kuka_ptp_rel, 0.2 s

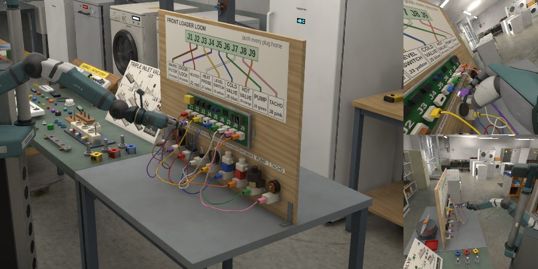R joints -79 52 70 -16 79, 179 830 268, -45 83 -33, 89 46 -2, 5, tips 15 32 124, 16 60 125, 6 45 64. Torso joints 668. Base. Camera 2385 906 995, -94 0 -33, 0 100 -1

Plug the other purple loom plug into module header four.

PTP_REL {A1 -1.18, A2 4.94, A3 -8.40, A4 3.17, A5 0.11}
GRIP(0.0)
